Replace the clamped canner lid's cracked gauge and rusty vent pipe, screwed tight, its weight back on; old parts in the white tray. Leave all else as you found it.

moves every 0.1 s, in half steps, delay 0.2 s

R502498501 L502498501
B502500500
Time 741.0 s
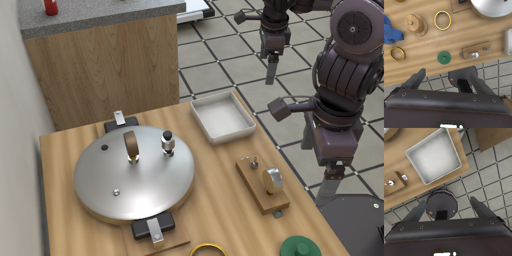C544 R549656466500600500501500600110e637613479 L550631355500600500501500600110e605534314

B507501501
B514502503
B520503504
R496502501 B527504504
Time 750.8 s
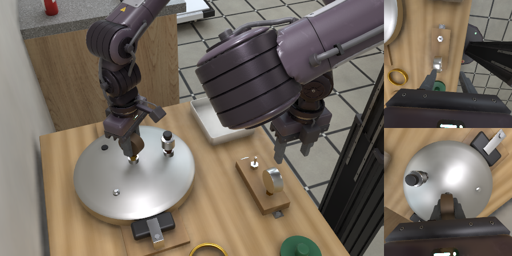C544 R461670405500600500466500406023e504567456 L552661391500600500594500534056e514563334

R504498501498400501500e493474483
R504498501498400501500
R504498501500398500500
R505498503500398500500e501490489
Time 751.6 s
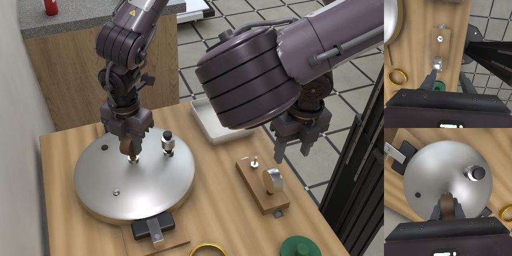C544 R461670405500600500593500463023e501558453 L552661391500600500594500534056e514563334

R507498502500400500500
R506498500500400500500e502492485
R506498500500400500500
R507498502500406500500
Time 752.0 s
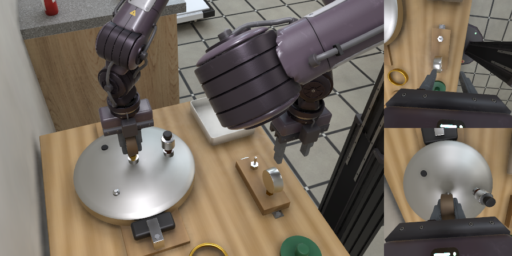C544 R461670405500600500593500538023e501557452 L552661391500600500594500534056e514563334

R507498502500442500500
R507498502500480500500
hold
hold
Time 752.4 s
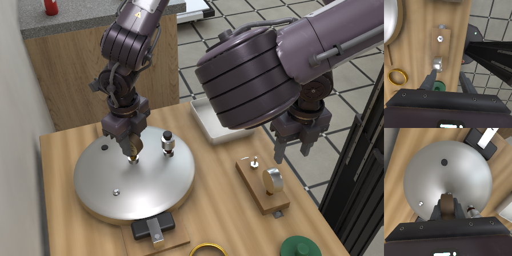C544 R461670405500600500552500586023e501553450 L552661391500600500594500534056e514563334

R507498502500502500540
R507498502500502500540
R507498502500500500540
R507498502500500500540
R502496501500502500539
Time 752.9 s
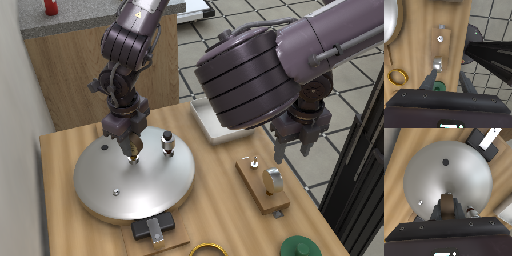C544 R461670405500600500551500586023e501553450 L552661391500600500594500534056e514563334

hold
hold
hold
R502498501500524500500
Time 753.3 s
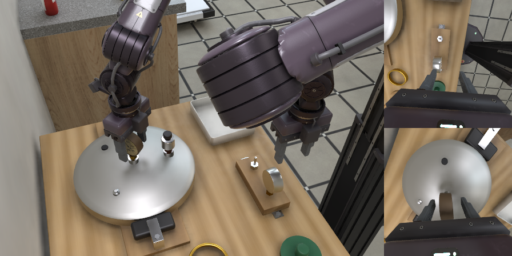C544 R462670405500600501552499586074e501553450 L552661391500600500594500534056e514563334

R502498501500570500500
R503498503500600500500
R503498503500608500500
R503500503500608500500
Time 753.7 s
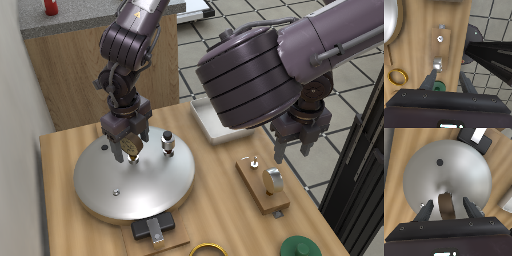C544 R462670405501600500578499563074e501557452 L552661391500600500594500534056e514563334

R502500501500608500500
R502498501500608500500
R502498501501608502500
R503498503500608500500
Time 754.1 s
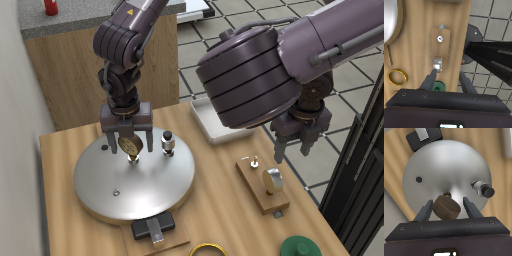C544 R461670405501600500599499484074e502562454 L552661391500600500594500534056e514563334

R503498503500608500500
R503498503500608500500
R502498501500608500500
R502498501500608500500
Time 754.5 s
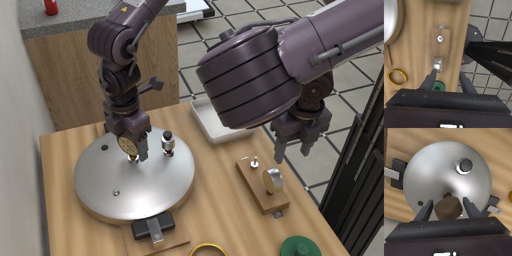C544 R461670405501600500555499416074e504567456 L552661391500600500594500534056e514563334

R504498501500608500500
R502498501500608500500
R503498503500610500500
R505498503500608500500
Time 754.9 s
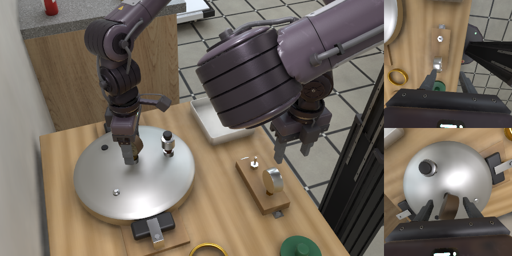C544 R461670405500600499474499403074e506572458 L552661391500600500594500534056e514563334

R504498501500608500500
R502498501500608500500
R502498501500608500500
R502498501500608500500
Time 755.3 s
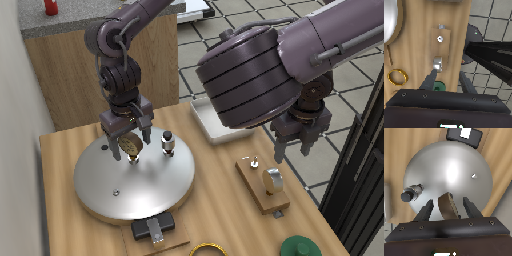C544 R461670405500600499411500454074e508576459 L552661391500600500594500534056e514563334

R504498501500610500500
R504498501500610500500
R502498501500608500500
R503498503500608500500
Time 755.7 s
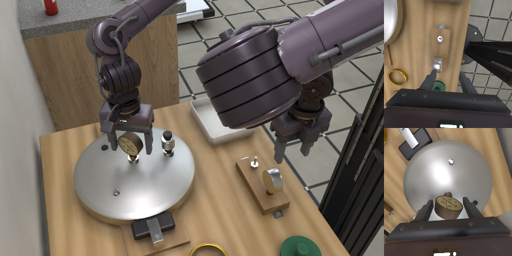C544 R461670405500600500403500526074e509579459 L552661391500600500594500534056e514563334

R503498503500608500500
R502498501500608500500
R504498501500608500500
R504498501500608500500e509512495
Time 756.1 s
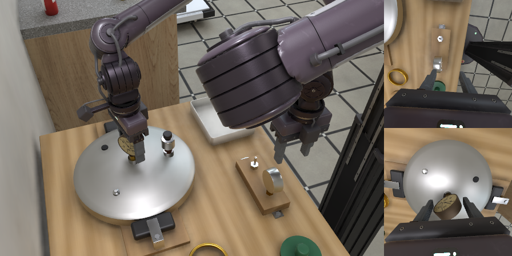C544 R461670405500600500464500593074e513584458 L552661391500600500594500534056e514563334

R504498501500608500500
R502498501500584500500
R502498501500540500500
hold
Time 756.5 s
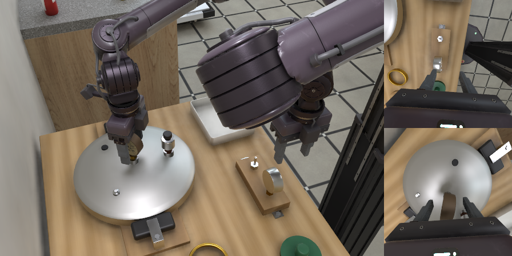C544 R462670405501600501543499590074e516588458 L552661391500600500594500534056e514563334

hold
R503498503501498502460
R503498503501500502460
R502498501500500500460
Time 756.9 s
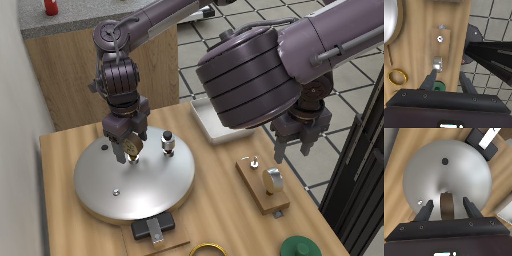C544 R462670405501600500551499586074e516588458 L552661391500600500594500534056e514563334

hold
R502498501500500500460
R503498503500500500460
R502498501500500500460
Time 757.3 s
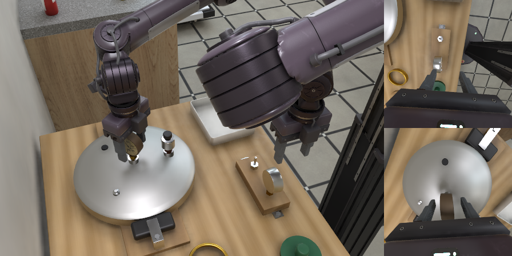C544 R461670405500600501551499586048e516588458 L552661391500600500594500534056e514563334

hold
hold
R505498503
R505498503500492500500
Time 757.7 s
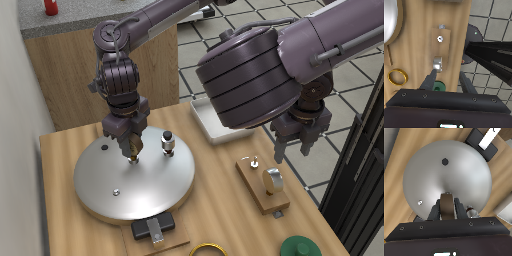C544 R461670405500600501551499586024e516588458 L552661391500600500594500534056e514563334

R505498503500452500500
R505498503500412500500
R505498503500394500500
R505498503500392500500
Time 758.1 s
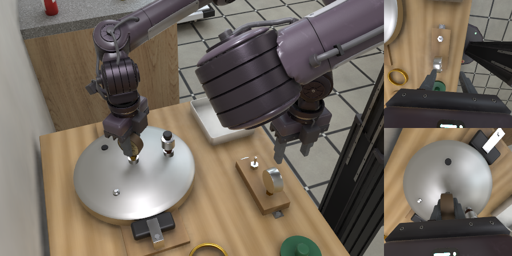C544 R461670405500600500528500596023e515587458 L552661391500600500594500534056e514563334

R505498503500392500500
R505498503500390500500
R504498501501390502500
R504498501501390502500
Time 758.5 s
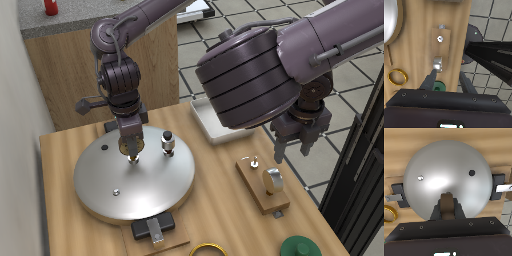C544 R461670405500600500458500591023e512584459 L552661391500600500594500534056e514563334

R504498501501392502500
R504498501501392502500
R504498501501390502500
R504498501501390502500
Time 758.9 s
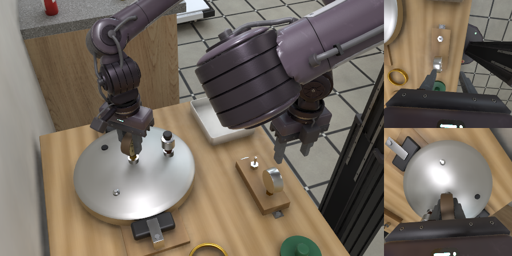C544 R461670405500600500404500529023e510580459 L552661391500600500594500534056e514563334

R504498501500392500500
R504498501501390502500
R506498500498390501500e490476493
R506498500498390501500
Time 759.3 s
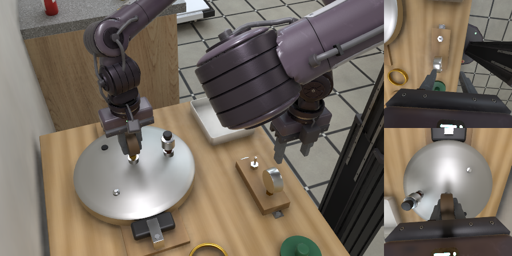C544 R461670405500600500414500449023e507576458 L552661391500600500594500534056e514563334

R506498500498392501500
R506498500498392501500
R507498502500390500500
R507498502500390500500
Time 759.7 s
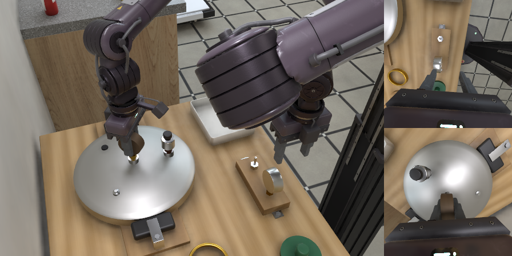C544 R461670405500600500481500402023e505571457 L552661391500600500594500534056e514563334

R507498502500392500500
R507498502500392500500
R507498502500390500500
R507498502500390500500
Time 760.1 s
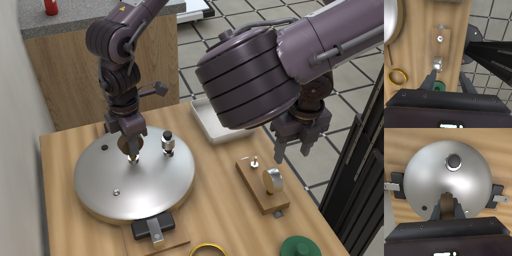C544 R461670405500600500560500420023e503567456 L552661391500600500594500534056e514563334

R507498502500390500500
R507498502500392500500
R505498503500392500500
R505498503500390500500
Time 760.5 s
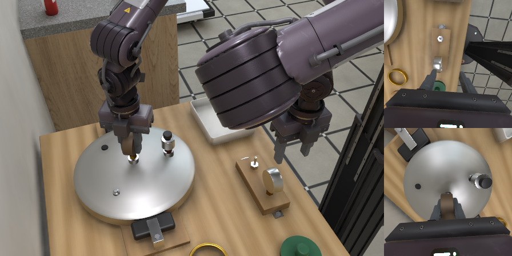C544 R461670405500600500600500502023e502560454 L552661391500600500594500534056e514563334

R505498503500390500500
R505498503500398500500
R505498503500438500500
R505498503500478500500
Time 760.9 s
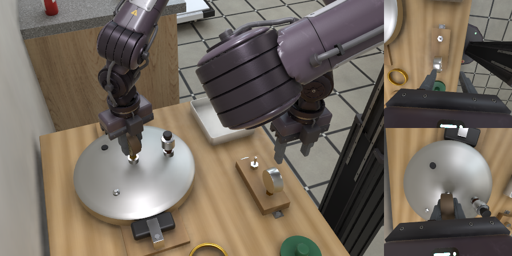C544 R461670405500600500566500575023e501554451 L552661391500600500594500534056e514563334

hold
hold
R505498503500502500540
R505498503500502500540
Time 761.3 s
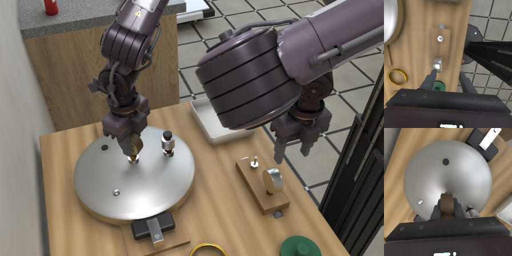C544 R461670405500600500551500586023e501553451 L552661391500600500594500534056e514563334

R505498503500502500540
R505498503500502500540
R505498503500502500540
R502498501500500500534
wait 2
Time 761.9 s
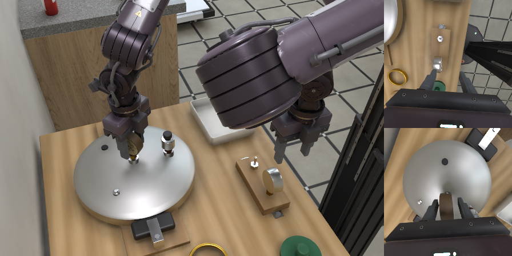C544 R462670405500600500551499586062e501554451 L552661391500600500594500533056e514563334

hold
hold
R502498501500508500500
R502498501500548500500
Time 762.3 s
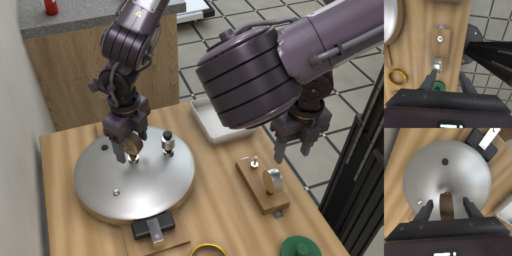C544 R461670405500600501551499586074e501554450 L552661391500600500594500534056e514563334

R504498501500588500500
R503498503500606500500
R501498504500608500500
R502498501500608500500
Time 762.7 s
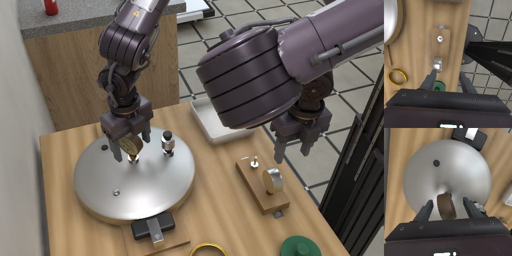C544 R462670405501600500584499554074e501558452 L552661391500600500594500534056e514563334

R504498501500608500500
R503498503500608500500
R503498503500608500500
R503498503501610502500
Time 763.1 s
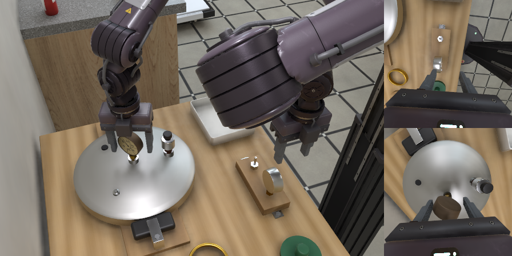C544 R461670405501600500597499474074e502563455 L552661391500600500594500534056e514563334

R502498501501610502500
R502498501500608500500
R502498501500608500500
R504500501500608500500
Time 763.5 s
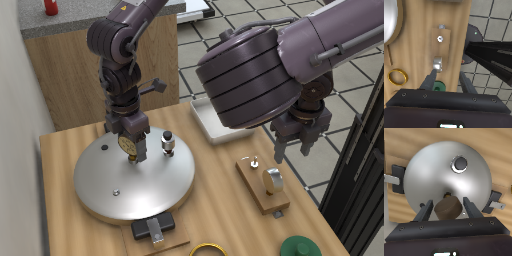C544 R461670405500600500545500411074e504568457 L552661391500600500594500534056e514563334

R502498501500608500500
R503498503500608500500
R503498503500608500500
R502498501500608500500
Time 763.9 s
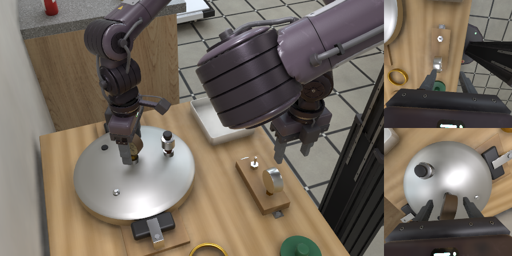C544 R461670405500600500474500403074e505571457 L552661391500600500594500534056e514563334

R504498501500608500500
R504498501500608500500
R503498503501610502500
R504498501501610502500
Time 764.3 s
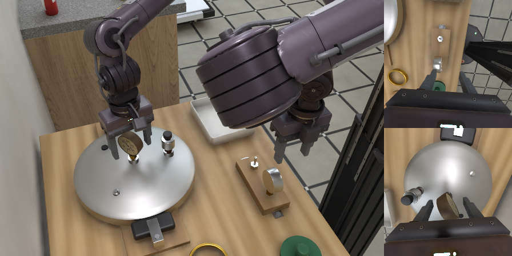C544 R461670405500600500411500454074e507576458 L552661391500600500594500534056e514563334

R502498501500608500500
R502498501500608500500
R504498501500608500500
R504498501498608501500
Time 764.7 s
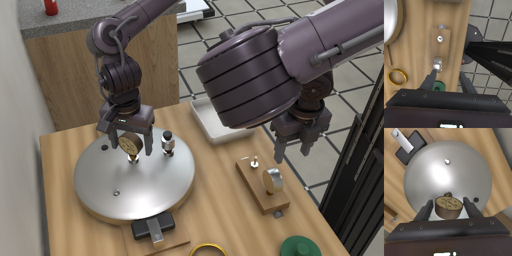C544 R461670405500600501411499545074e510581458 L552661391500600500594500534056e514563334

R503498503498608501500
R503498503500610500500
R502498501500608500500e508508491
R502500501500608500500
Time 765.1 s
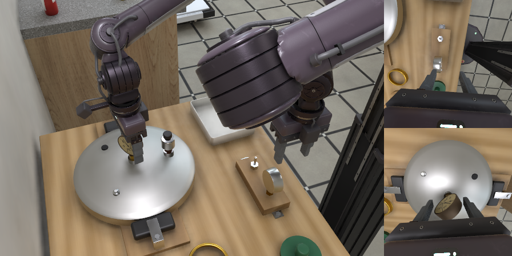C544 R461670405500600500464500593074e513584459 L552661391500600500594500534056e514563334

R502498501500600500500
R504498501500562500500
hold
hold
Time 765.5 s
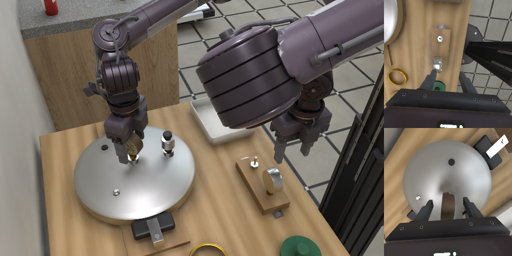C544 R461670405501600501543499590074e516588458 L552661391500600500594500534056e514563334

R503498503500500500500
hold
hold
R502498501500500500460
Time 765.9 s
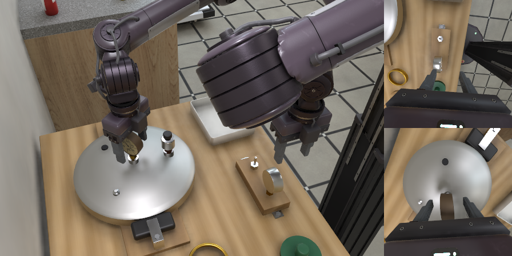C544 R461670405501600501551499586074e516588458 L552661391500600500594500534056e514563334

R504498501500500500460
R504496501501500502460
R502498501
R502498501500500500460
R502498501498498501460
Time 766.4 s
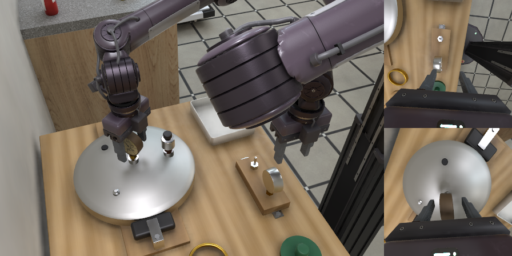C544 R461670405500600501552499586053e516588458 L552661391500600500594500534056e514563334

R502498501498498501461
R502498501500500500500
hold
hold
